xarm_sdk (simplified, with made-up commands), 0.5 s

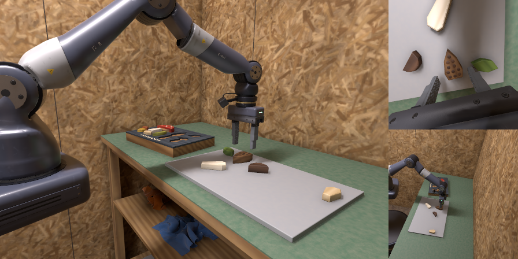R 605 -245 73, 0 0 -100, 17 98 0, 61. Camera -89 -609 286, 75 62 -22, 64 -77 0
arm.set_servo_cartesian([604.6, -245.1, 72.6, 180.0, 0.1, 170.0])
arm.set_gripper_position(471)

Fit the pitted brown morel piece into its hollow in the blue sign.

arm.set_servo_cartesian([604.7, -246.1, 66.2, 180.3, 0.3, 170.0])
